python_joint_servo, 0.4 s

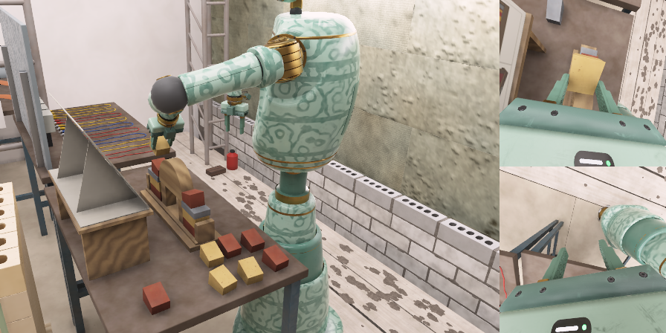R joints 45 72 -80 121 83 -81 2, 296 -332 181, -1 0 -100, -96 27 1, 59. L joints 79 41 -103 111 67 -55 53, 456 91 258, 36 -37 -86, -72 -70 0, 50. Torso joints 473. Base. Camera -108 1388 800, 17 -90 -41, -98 -20 2
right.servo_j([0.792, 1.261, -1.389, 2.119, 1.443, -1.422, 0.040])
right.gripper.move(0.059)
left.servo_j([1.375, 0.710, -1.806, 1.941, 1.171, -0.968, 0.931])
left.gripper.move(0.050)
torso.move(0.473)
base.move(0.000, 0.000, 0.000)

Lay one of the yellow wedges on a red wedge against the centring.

right.servo_j([0.791, 1.262, -1.389, 2.119, 1.443, -1.421, 0.039])
left.servo_j([1.276, 0.577, -1.800, 1.777, 1.077, -0.917, 0.937])
left.gripper.move(0.043)
